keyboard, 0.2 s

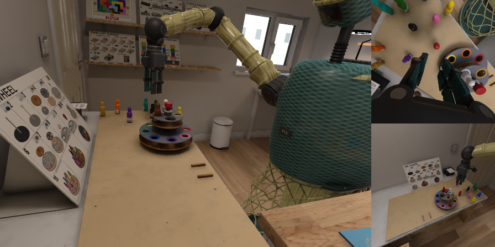R -120 210 885, 0 100 -1, 69 -1 -72, 35. Camera 1282, 4 38 93, 100 -9 0

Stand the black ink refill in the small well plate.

> a7 f10 w38 q14
